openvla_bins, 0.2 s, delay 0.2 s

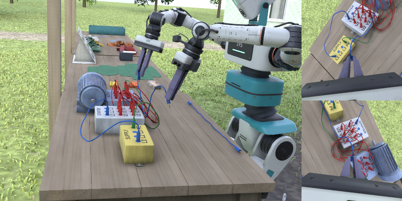R -50 -125 1595, -31 95 8, -89 -32 33, 11. L 70 -16 1265, -42 87 26, 51 -2 86, 11. Base. Camera 1369, 7 -96 -29

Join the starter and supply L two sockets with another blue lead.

101 133 92 98 135 138 1 102 134 110 151 107 144 1 128 128 128
